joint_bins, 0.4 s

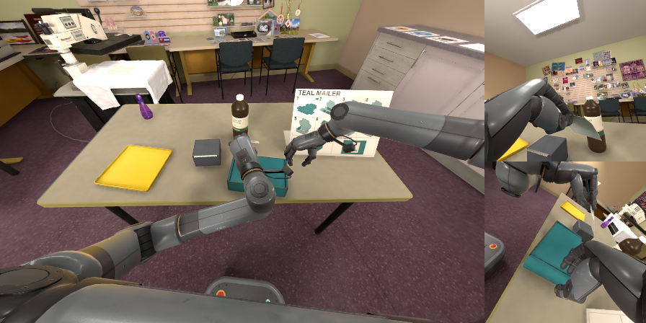R joints 78 72 -84 100 127 -51 -53, 554 -165 841, -5 1 -100, 12 99 0, 32, tips 17 23 123, 26 71 125, 6 71 125, -15 72 121. L joints 26 21 -60 109 -60 -93 109, 548 33 937, 87 2 -50, -40 -58 -71, 0, tips 16 -38 123, 24 -48 124, 6 -45 64, -14 -42 57. Torso joints 557. Base. Head 6 49. Camera 128 7 1309, 66 6 -75, 10 -100 0

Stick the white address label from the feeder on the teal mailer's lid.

128 121 128 122 125 131 131 85 128 128 128 128 128 128 128 128 128 128 128 128 132 105 107 93 114 128 150 0 128 127 128 128 128 128 128 128 128 128 128 128 129 128 128 128 128 128
